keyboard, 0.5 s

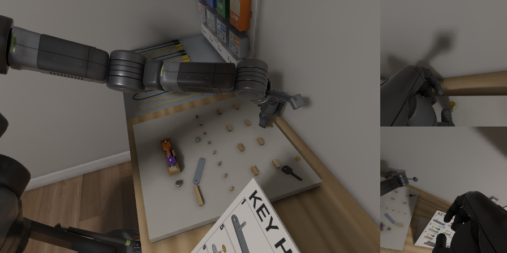R -176 -29 249, 0 100 0, 100 0 1, 11, tips 18 29 106, 17 65 108, 6 44 74, -10 40 66, -21 39 60. L 181 488 489, 0 100 0, -69 0 -72, 14, tips 17 -26 107, 18 -67 108, 6 -43 74, -10 -40 66, -21 -39 59. Base. Camera 533, -8 70 71, 99 12 0

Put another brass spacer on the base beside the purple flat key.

L> f12 x5 index 0 1 0 middle 0 -1 0 ring -1 0 1 little 0 0 1
